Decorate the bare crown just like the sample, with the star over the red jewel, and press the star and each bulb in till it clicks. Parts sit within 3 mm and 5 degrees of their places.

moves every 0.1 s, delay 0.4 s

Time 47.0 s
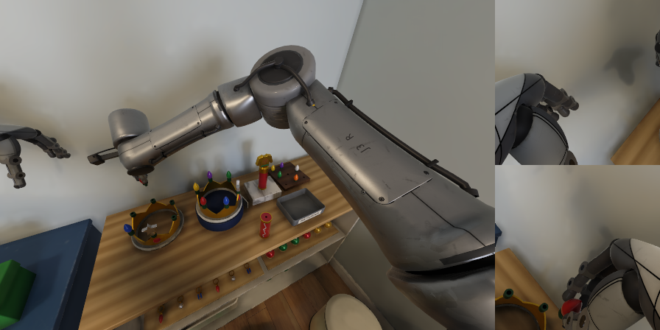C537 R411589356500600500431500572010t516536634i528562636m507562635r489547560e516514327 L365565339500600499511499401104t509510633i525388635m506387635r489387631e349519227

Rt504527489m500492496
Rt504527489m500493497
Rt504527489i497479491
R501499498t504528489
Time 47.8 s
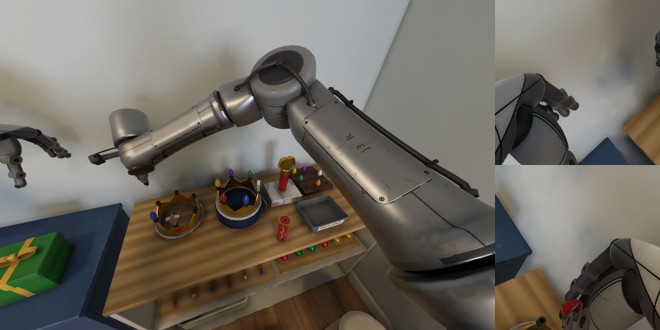C537 R411589356500600500431500572011t516535634i525564636m507562634r489547560e516514327 L365565339500600500511500401104t509510633i525388635m506387635r489387631e348519226

Rt503527489
Rt503527489
R501501500t503527489
R500507504t503527489
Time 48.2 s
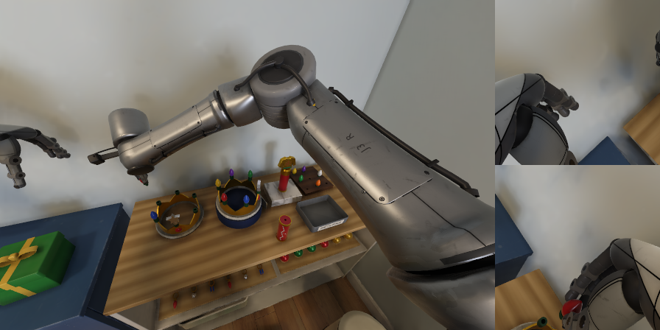C537 R411589356500600500431500572011t516535634i525564636m507562634r489547560e516514327 L365565339500600500511500401104t509510633i525388635m506387635r489387631e349519226

R499515508500499501500t503527489
R497525512499499502500t503527489
R497533514499498503500t503527489
R498538513499498504500t502527489e496532506
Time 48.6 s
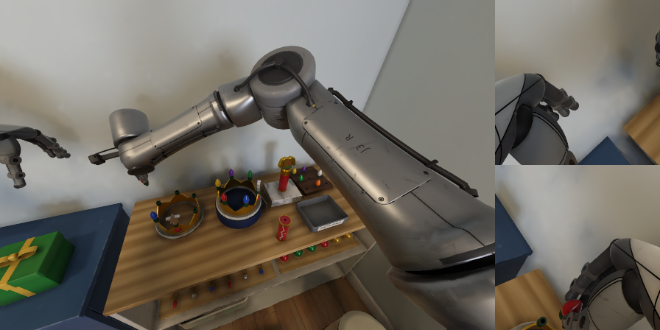C537 R411591357501600500431500572011t516535634i525564636m507562634r489547560e515516327 L365565339500600500511500401104t509510633i525388635m506387635r489387631e349519226

R499538510499498504500t502527489
R499533505t502527489
R501526502499499502500t502527489
R501518500t502527489
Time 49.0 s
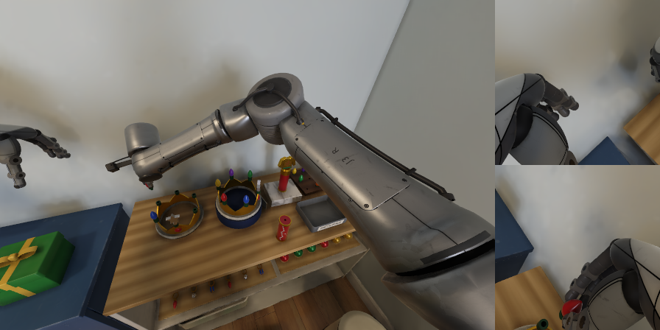C537 R410604363497600498429499571011t516535634i525564636m507562634r489547560e514527330 L365565339500600500511500401104t509510633i525388635m506387635r489387631e349519226

R501511499t502527489
R502505499501500501500t502527489
R502500499t502527490m500494498
Rt502527490
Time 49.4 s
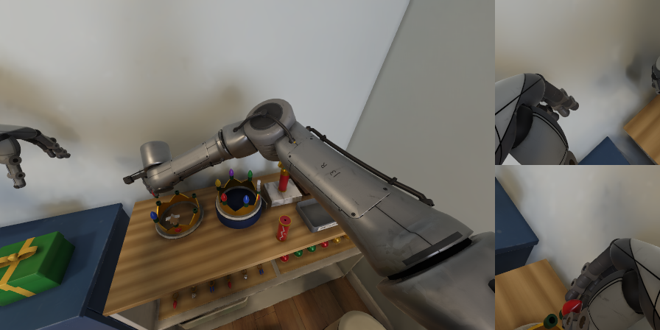C537 R409616365495600496428499569011t516535634i525564636m507562634r489547560e514537331 L365565338500600500511500401104t509510633i525388635m506387635r489387631e349519226

Rt501527490
R501499498t501527489
R500500497t501527489
R499502496t501527489
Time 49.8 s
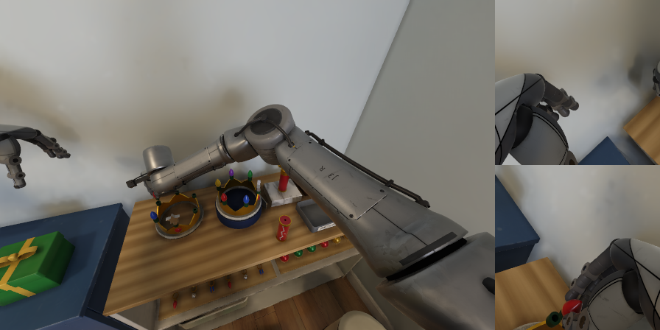C537 R409618365494600497428498569011t516535634i525564636m507562635r489547560e514539332 L365565339500600500511500401104t509510633i525388635m506387635r489387631e349519226

R499502497t501527489
R500502498t501527489
R501504498t501527489
R501505498t501527489
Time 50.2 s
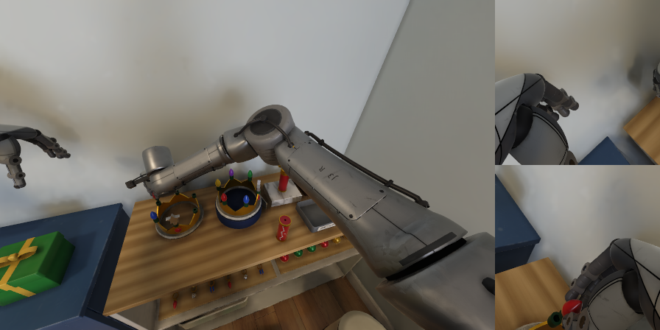C537 R408619364494600497428498569011t516535634i525564636m507562635r489547560e514539331 L365565339500600500511500401104t509510633i525388635m506387635r489387631e349519226

R502505499t501527490
R502504499t500527490
R501504499t500527490
R501504498t500527489
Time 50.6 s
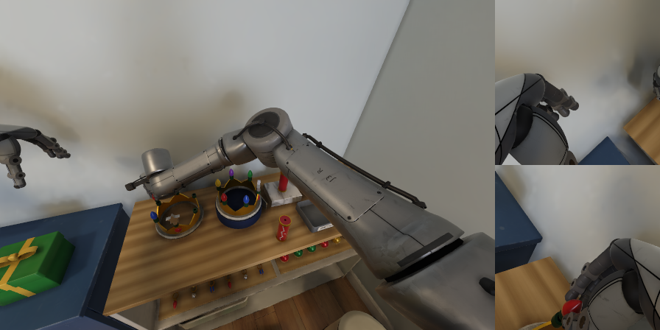C537 R408621364494600497428498569011t516535634i525564636m507562635r489547560e513541331 L365565339500600500511500401104t509510633i525388635m506387635r489387631e349519226

R501505498t500527489
R501504499t500527490
Rt500527490
Rt500527490
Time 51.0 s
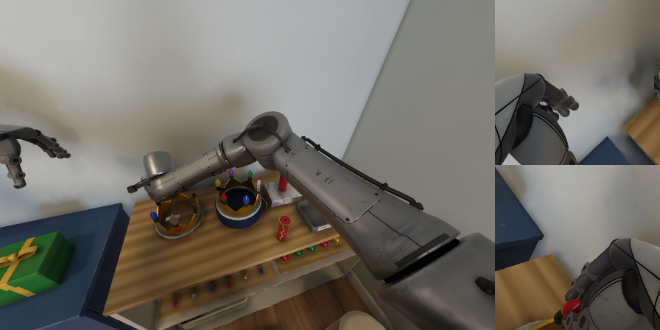C537 R408623364494600497428498569011t516535634i525564636m507562635r489547560e513543331 L365565339500600500511500401104t509510633i525388635m506387635r489387631e349519226

Rt500527490
Rt500527489m500495498
Rt499516495i499488496m500497499
R501501499t500501500i500499500m500499500
R501500499t500499500i500501500m500501500e496500498
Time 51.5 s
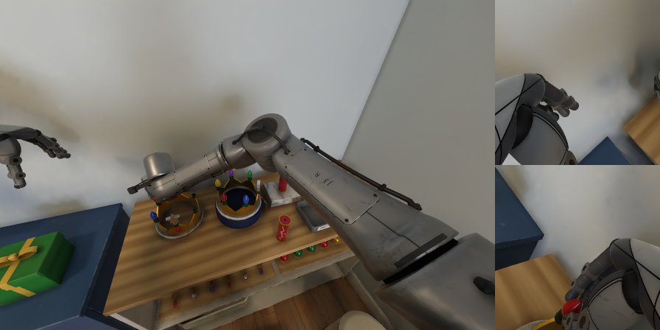C537 R408623364494600497428497569012t516535634i525564636m507562635r489547560e513543332 L365565339500600500511500401104t509510633i525388635m506387635r489387631e349519226

R501498498e495498498
R501493498t500500499i499501500m500502500e498494498
R501485499t500499500
R505478500t499496500i499504500m500505500
R513475503t499493500i500508499m500509500r500498505
R524475508i501508499m500509500
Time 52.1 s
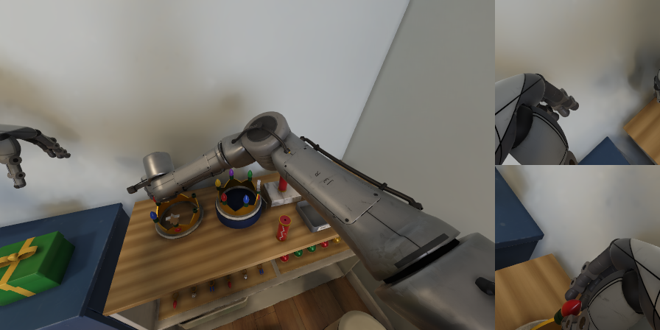C537 R408623364494600497428498569015t516533634i525566636m506563635r489547560e513542331 L365565339500600500511500401104t509510633i525388635m506387635r489387631e349519226

R536476513t500498500r500499506
R544477516500500499500m500503501r500499506e536476509
R548479517r500499505e538477508
R549480517500500499500r500499504e539482507
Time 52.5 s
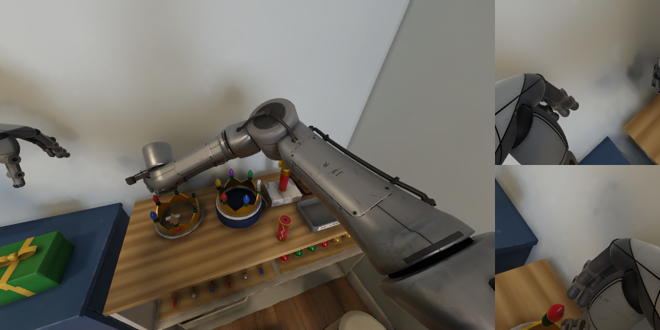C537 R411614365494600497428497569026t515528634i524571636m507570635r489545563e516536332 L365564339500600500511500401104t509510633i525388635m506387635r489387631e349519226

R550482518e540483504
R550484519e538484502
R550485519e537485500
R550485519500500499500
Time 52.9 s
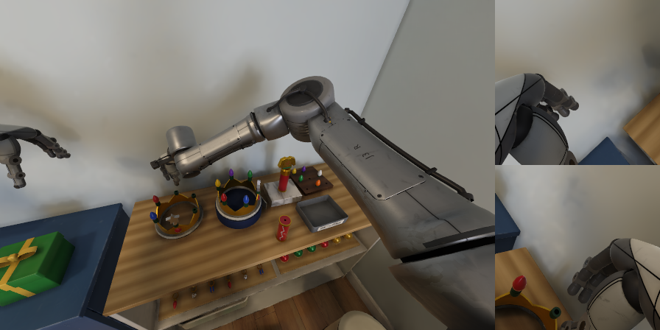C537 R432604373494600498428497569031t515527634i525574635m507574636r489544570e537525337 L365565339500600500511500401104t509510633i525388635m506387635r489387631e349519226

R550486518
R551487519
R551489519500500498500e531489494
R551490518e529488492
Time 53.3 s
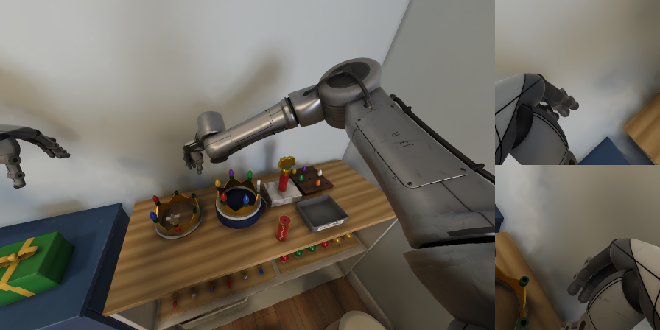C537 R453597382495600499428497569031t515527634i525574635m507574636r489544571e555518337 L364564338500600500511500401104t509510633i525388635m506387635r489387631e349519226

R550490518e529491492
R551491519e529495492
R551492519500500499500e527497492
R551494519
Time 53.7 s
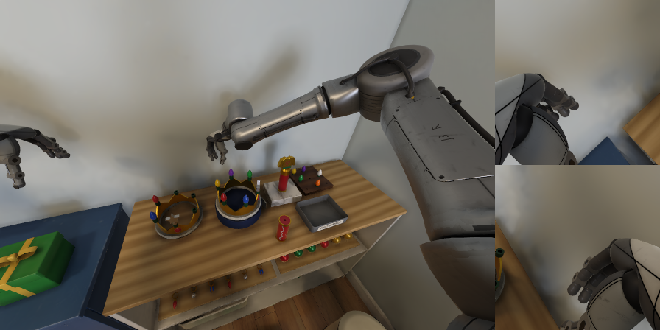C537 R472593389496600499428498569031t515527634i525574635m507574636r489544571e567514335 L364564338500600500511500401104t509510633i525388635m506387635r489387631e348519226

R551495519500500499500
R551497519500500499500
R551498519e522510495
R550500519500500499500e519510495
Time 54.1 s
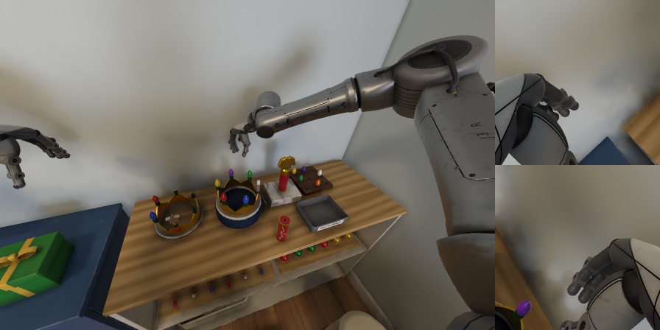C537 R494590397497600499428498569031t515527634i525574635m507574636r489544571e581511331 L364565338500600500511500401104t509510633i525388635m506387635r489387631e348519226

R551502519e519514496
R551505519501500499500e518517497
R551509519e515518498
R549513518500500499500
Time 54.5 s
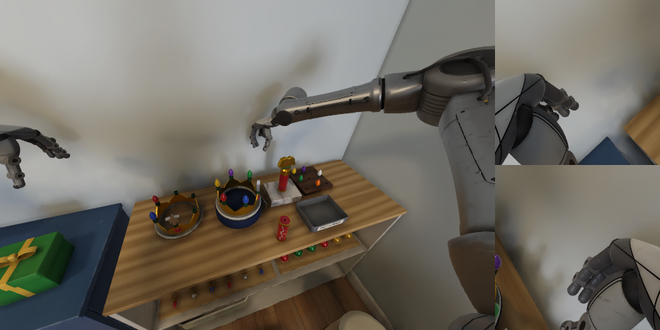C537 R518589407497600499428499569031t515527634i525574635m507574636r489544571e595515327 L364564338500600500511500401104t509510633i525388635m506387635r489387631e348519226

R548516518
R546522517
R543528516501500499500
R537534514e498527506
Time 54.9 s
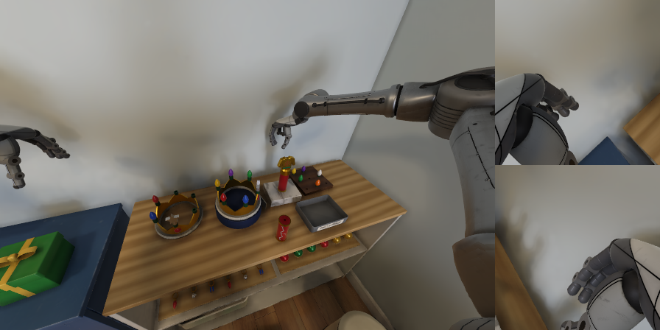C537 R540593416498600500428499569031t515527634i525574635m507574636r489544571e603523325 L364565338500600500511500401104t509510633i525388635m506387635r489387631e348519226

R530540511e494527508
R523543508
R515542505501501499500
R508536502
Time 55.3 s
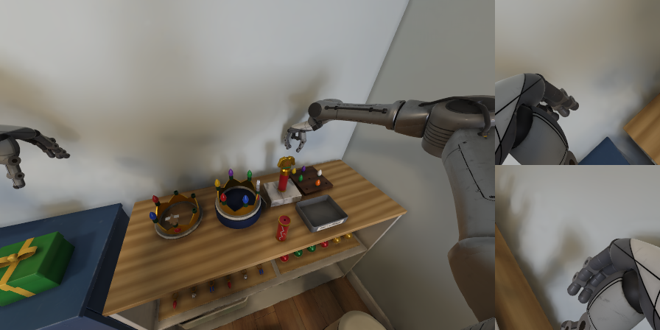C537 R558605423499600500427499569031t515527634i525574635m507574636r489544571e605534326 L364564338500600500511500401104t509510633i525388635m506387635r489387631e348519226

R504525500
R502514499
R501505498
hold
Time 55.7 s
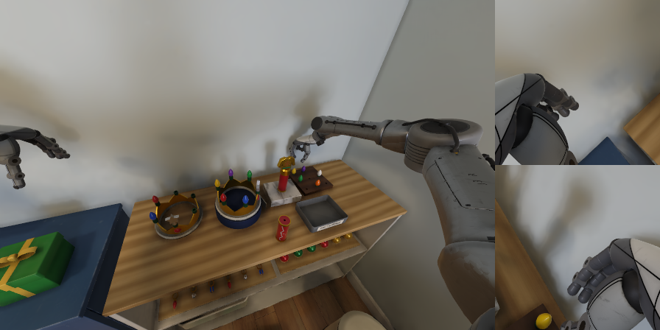C537 R565621426500600500428500569031t515527634i525574635m507574636r489544571e604544328 L364565338500600500511500401104t509510633i525388635m506387635r489387631e348519225

hold
R500499499
R498502498
R494507496
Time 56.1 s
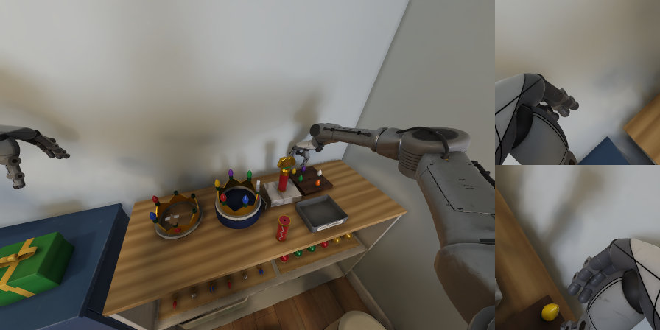C537 R566627426500600501428500569031t515527634i525574635m507574636r489544571e603549328 L364565338500600500511500401104t509510633i525388635m506387635r489387631e348519226

R493513495t500502500i500497500m500497500
R494520496t500505499m500497499
R497521497499500500500t500501500i500499500m500499500e490514505
R499517498t500503500i500497500m500497500e490512505
R500511498t500503500i500495500m500496500e494508502
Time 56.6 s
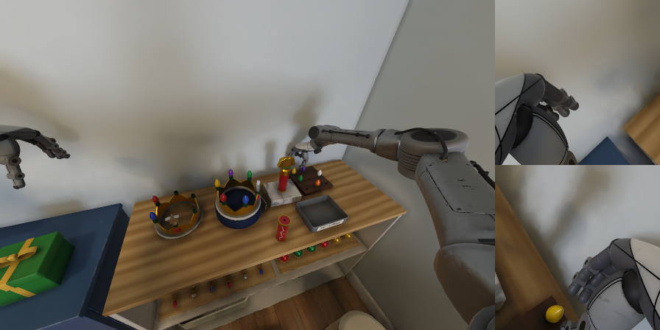C537 R564630425500600500428500569030t515528634i525574635m507574636r489544571e603550329 L364565338500600500511500401104t509510633i525388635m506387635r489387631e348519226

R500504498501500500500m500495500
Rt501504500i500495500m500495500
Ri500495500m500495500
Rt500503501i500494500m500495500
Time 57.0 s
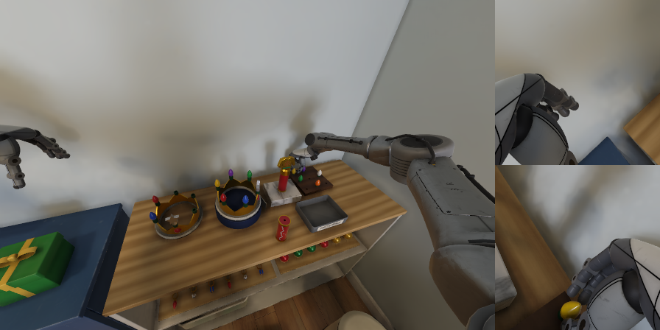C537 R563638424500600499428501569022t515531634i525570636m507570635r489544571e601554330 L364565338500600500511500401104t509510633i525388635m506387635r489387631e348519225

R501495499t500503499i500498499m500498499
R501487499t501515495i499494497m500494497r500500498
R499474498500501500500t503525491i498490496m500490495r500500497
R497460497t503528489i498487495m499488494r500500497
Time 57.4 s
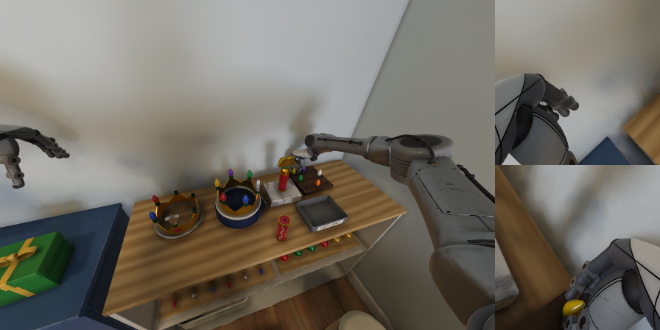C537 R563638424500600500428500569016t516533635i526565636m507565636r489544571e601554330 L364564338500600500511500401104t509510633i525388635m506387635r489387631e348519226

R494451497500502500500t503526490m499487494r500500497e503468497
R487448495500503500500t503526490i497485495m499486494r500500497e501465497
R480450492500503500500t503526490r500500497e499464496
R473454490500503500500t503526490r500500497
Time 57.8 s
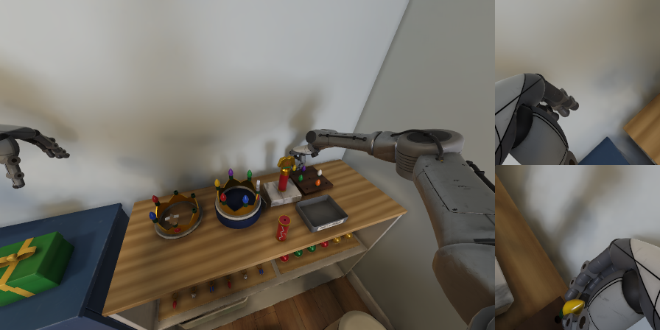C537 R563630424500600500428500570013t516536634i526564635m507564635r489544569e602550329 L364564338500600500511500401104t509510633i525388635m506387635r489387631e348519225

R466458488499502500500t503527489r500501497
R461465485499502500500t503527489m500488494r500501497
R457472484500503500500t503527489r500501497e484473501
R454478483500503500500t502527489r500501498e479474503
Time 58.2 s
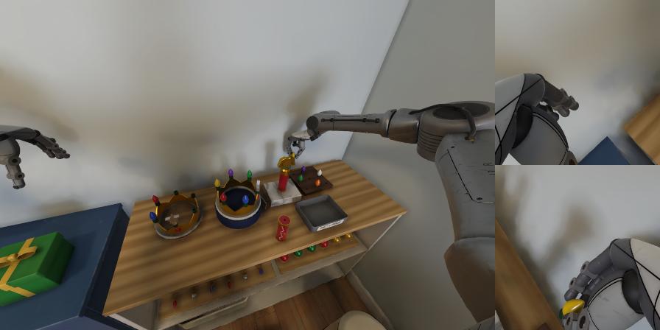C537 R554607422500600501432500573012t516536634i526564636m506563635r489544565e604531326 L364565338500600500511500401104t509510633i525388635m506387635r489387631e348519226

R451482482500503500500t502527490e477478504
R450487482500503501500t502527490r500502499e474481506
R450492482500503501500t502527489
R449495482500503500500t502527489
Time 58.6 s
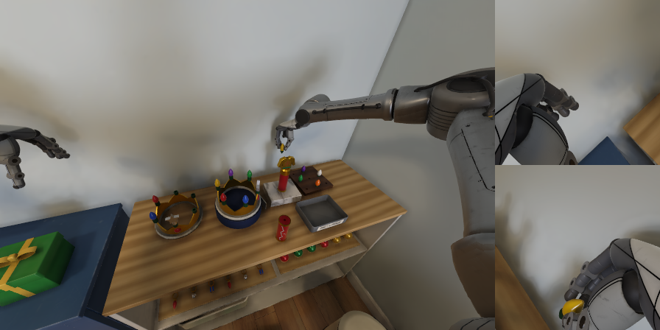C537 R535594416501600500435500576012t516536634i526564636m507564635r489545561e598518326 L364564338500600499511499401104t509510633i525388635m506387635r489387631e348519226

R449498481500503500500t502527489
R449501481500504501500t502527489e467496509
R449503481500504501500t502527489e465498509
R450504482500503501500t502527489e465503510
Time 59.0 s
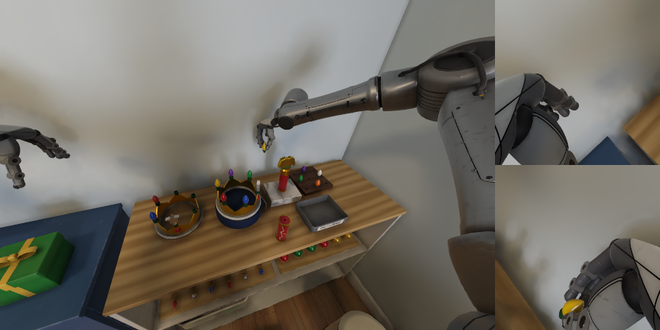C537 R513591408501600500439501579012t516536634i526564636m507564635r489547560e587510328 L364565338500600500511500401104t509510633i525388635m506387635r489387631e348519226

R450507482500503501500t502526489e464506510
R451509482500503500500t502526489
R451510482501503500500t502526489
R450511482501503501500t502526490
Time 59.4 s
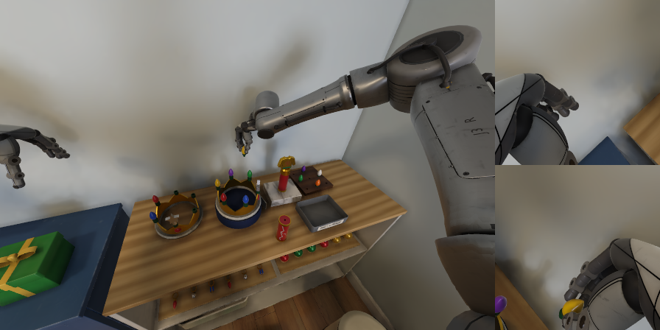C537 R493591402500600500443501582012t516536634i526564636m507564635r489547560e577509331 L364565338500600500511500401104t509510633i525388635m506387635r489387631e348519226

R451512482500503501500t502526490e456512504
R451513482500503500500t502526490e453513502
R452514482501503500500t502526490e454516501
R452516482501503501500t502526490e454518499
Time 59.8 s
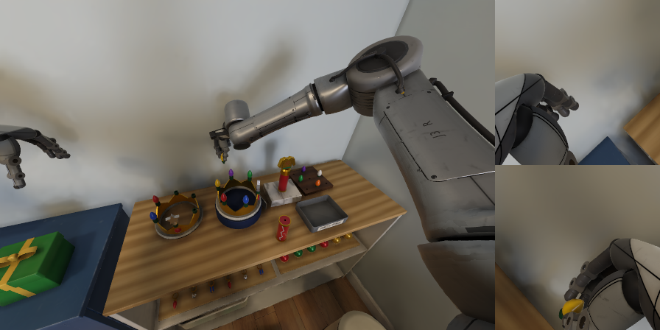C537 R468597394500600500447500585012t516536634i526564636m507564635r489547560e557513335 L364565338500600500511500401104t509510633i525388635m506387635r489387631e349519226

R453518483501503501500t502526490e453521496
R454520483500503501500t502526490e453524494
R457521484500502500500t502526490e455526492
R463521486501502500500t502526490e460526491
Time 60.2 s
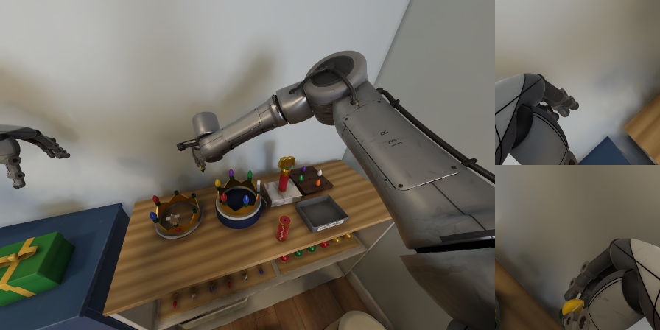C537 R449602388501600499451501587012t516536634i526564636m507564635r489547560e543517336 L364565338500600500511500401104t509510633i525388635m506387635r489387631e349519226

R473520489t502526490e469524492
R485517493501501501500t502526490e480520495
R495512497t502526490
Rt502526490
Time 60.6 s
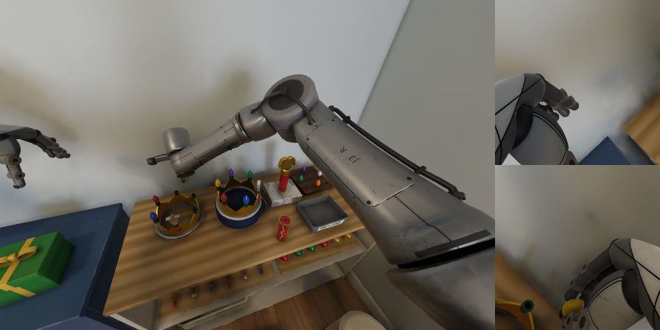C537 R427613380501600499455501589012t516536634i526564636m507564635r489547560e519528332 L365565338500600500511500401104t509510633i525388635m506387635r489387631e349519226

Rt502526490
R501499499t502526490
Rt502526490
R500499498501500500500t502526490i497485494
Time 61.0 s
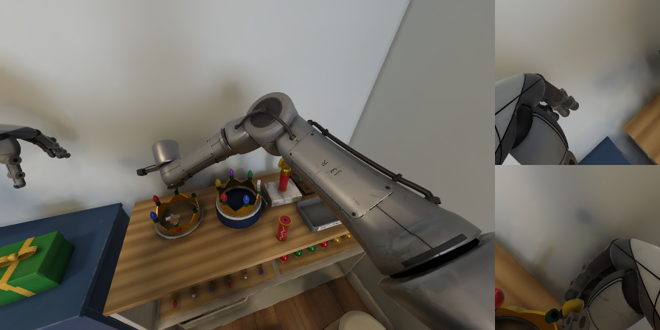C537 R423618379500600499455501589012t516536634i526564636m507564635r489547560e515533331 L365564339500600500511500401104t509510633i525388635m506387635r489387631e349519226

R499500498503500501500t502526490
R499502497504500502500t502526490
R499503496503500502500t502527489
R499503497502500501500t502527489
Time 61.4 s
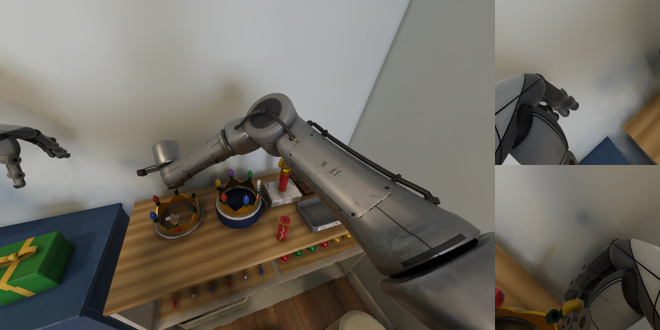C537 R423618379500600500455500589012t516536634i526564636m507564635r489547560e514533331 L365564339500600500511500401104t509510633i525388635m506387635r489387631e349519226

R500504498t502527489
R501505499t502526490
R502505499t502526490
R502504499t502526489
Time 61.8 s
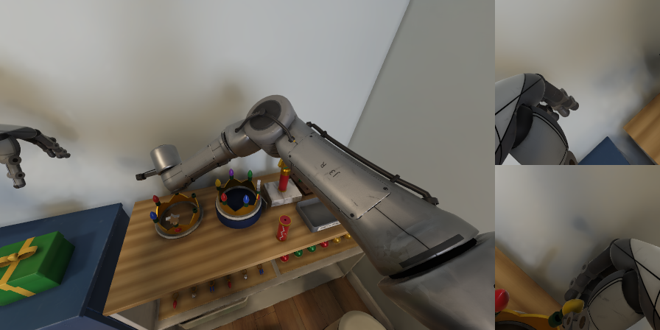C537 R421620378498600505455495589012t516536634i526564636m507564635r489547560e514534331 L365564339500600500511500401104t509510633i525388635m506387635r489387631e349519226

R501505499t502527489
R501505499t502527489
R501504499t502526490
R501505499t502526489
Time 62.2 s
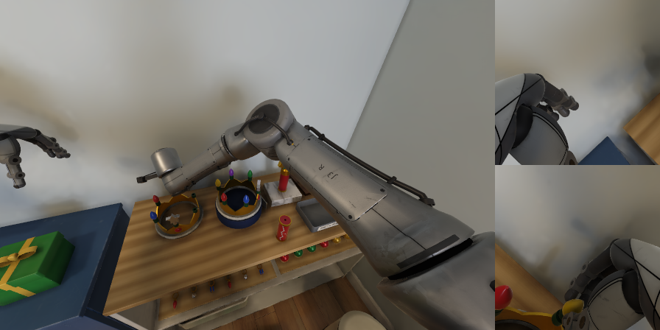C537 R421622378498600505456495589012t516536634i526564636m507563635r489547560e514536331 L365564339500600500511500401104t509510633i525388635m506387635r489387631e349519226

Rt502527489
Rt502527489
Rt502527490
R502504499t502527490
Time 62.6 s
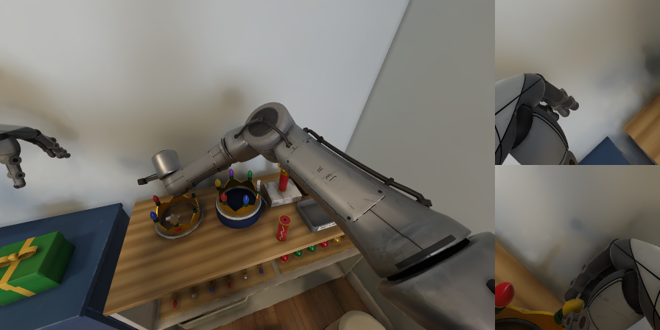C537 R421623379498600505455495589012t516536634i526564635m507563635r489547560e513538332 L365564339500600500511500401104t509510633i525388635m506387635r489387631e349519226

Rt501517495i498491497m499493497
R501502499t500503499i500498499m500499499
R501501499t500499500i500501500m500501500
R501499499
R501494499t500499500i500501500m500501500e497496498
R501486499i500501500e496489497
R504478500t500497500i500504500m500504500
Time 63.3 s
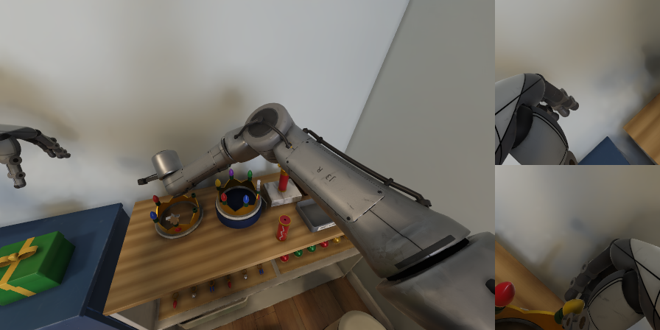C537 R421623379498600505455495589014t516535634i526564635m507564635r489547560e514538332 L365565339500600500511500401104t509510633i525388635m506387635r489387631e349519226

R512473502500501500500t499493500i500508500m500508500r500498504
R522471506t499494500i499508500m500508500r500499505
R535471510500501500500r500499506
R544474513r500499506e535476508
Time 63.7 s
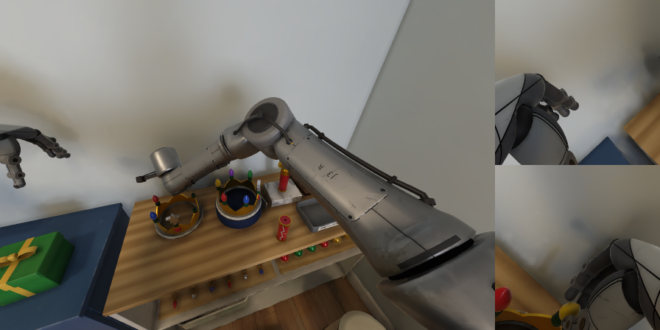C537 R422619378498600505456495589017t516533634i526566636m507566635r489547560e514533331 L365565338500600500511500401104t509510633i525388635m506387635r489387631e349519226

R548476514499501499500e537477506
R549479515499502499500r500498504e538480504
R549481515e538483503
R550482515499501499500e538484501
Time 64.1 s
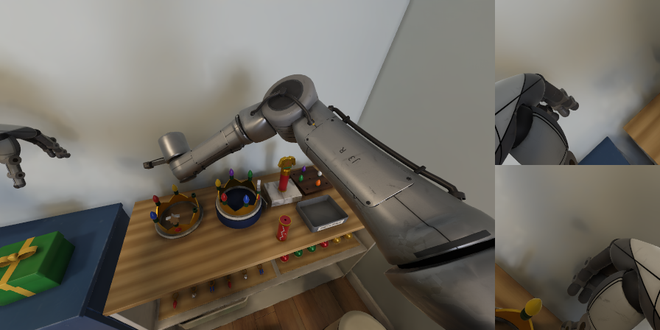C537 R435607383498600506457494590031t515527634i525574636m507574635r489545567e527522334 L365565339500600500511500401104t509510633i525388635m506387635r489387631e349519226

R551484515499502499500e539488500
R552485516499502500500e538489498
R552486516499501500500e537489496
R551487515499501499500
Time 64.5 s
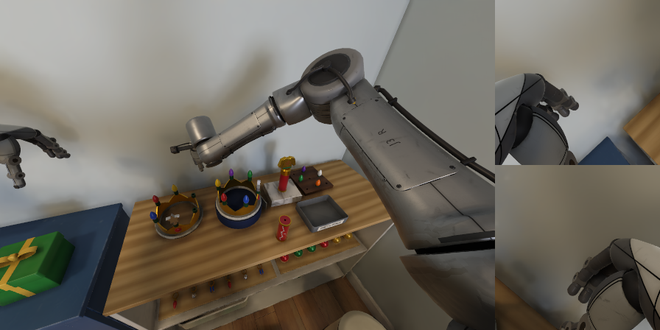C537 R453600388498600505458495591031t515527634i525574636m507574635r489543571e541516335 L365565338500600500511500401104t509510633i525388635m506387635r489387631e349519226

R550488515499502499500
R551490515499502500500e532494494
R552491516499502500500e531494492
R552491516e529496492
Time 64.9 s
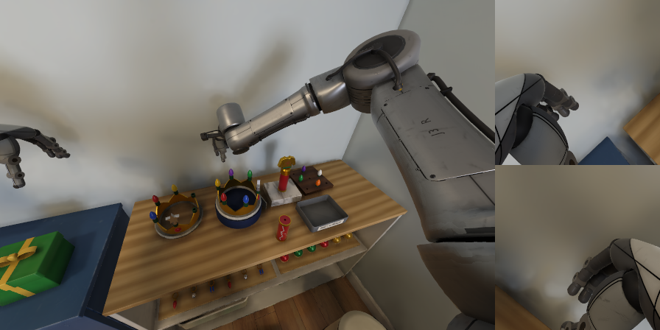C537 R474593395499600504460496592032t515527634i525574636m507574635r489543571e559510334 L364564338500600500511500401104t509510633i525388635m506387635r489387631e348519226

R552493515499502499500e527498492
R552494515e525499492
R551496516500502500500e524501492
R552498516500502500500e522502492
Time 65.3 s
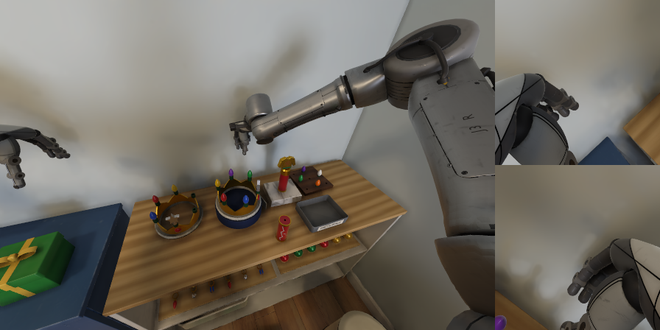C537 R499589403499600503463497593032t515527634i525574636m507574635r489543571e578506329 L364565338500600500511500401104t509510633i525388635m506387635r489387631e348519226

R552500516
R552501515500502499500
R552503515
R552507515499502500500e514508497
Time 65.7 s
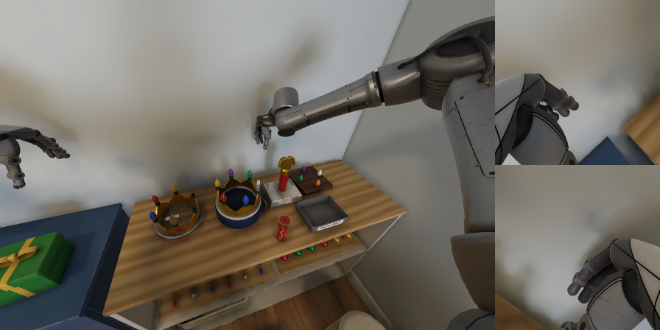C537 R521587410499600502465498594032t515527634i525574636m507574635r489543571e590506325 L364565338500600500511500401104t509510633i525388635m506387635r489387631e348519226

R551510515e511510499
R549512515500501500500e512515500
R548518515500502499500e510519502
R547522514e508522505
